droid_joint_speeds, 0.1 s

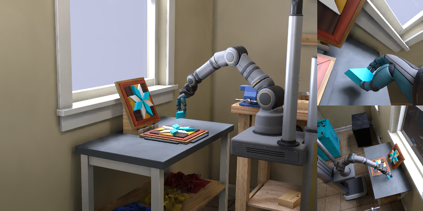R joints 14 41 -8 82 -10 22 22, 604 -207 88, 0 0 -100, 84 -54 0, 35, tips 12 14 104, 18 61 105, 3 62 105. Torso joints 514. Base. Camera -437 1891 527, 49 -86 -17, -87 -49 1

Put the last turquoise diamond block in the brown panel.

[-1.04, 0.07, -0.81, 0.10, -0.17, 0.37, 1.28, 0.75, 0.000, 0.000, 0.000, 0.000, 0.000, 0.000, 0.000, 0.000, 0.000, 0.000, 0.000, 0.000, 0.00]
